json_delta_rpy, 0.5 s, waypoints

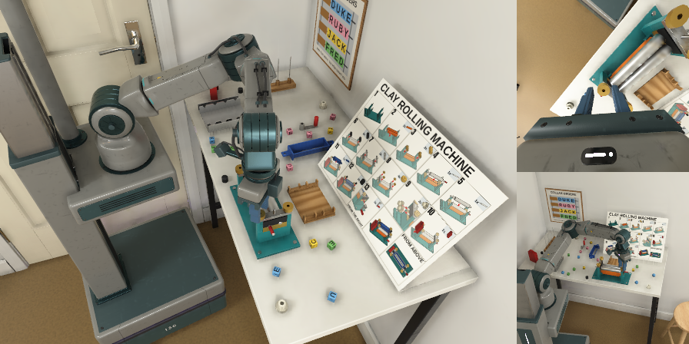R 270 -459 127, 0 0 -100, 78 62 0, 33. Camera 25 -932 796, 32 62 -72, 89 -46 0

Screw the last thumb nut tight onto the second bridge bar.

{"arm": {"position": {"x": 0.4, "y": 0.5, "z": 10.9}, "rotation": {"roll": 0.1, "pitch": 0.0, "yaw": 0.1}}}
